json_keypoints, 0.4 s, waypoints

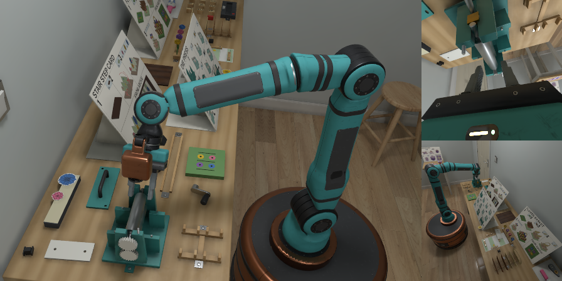R 697 54 967, 24 49 -84, -90 44 0, 40. Camera 801 752 1783, -28 -69 -66, -95 30 9
{"arm": {"points": [668.4, -5.6, 1067.6, 724.1, 40.5, 967.2, 669.8, 67.1, 967.5]}}

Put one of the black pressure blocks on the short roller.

{"arm": {"points": [531.1, -104.3, 1101.1, 602.6, -85.5, 1001.9, 564.7, -38.3, 1001.9]}}
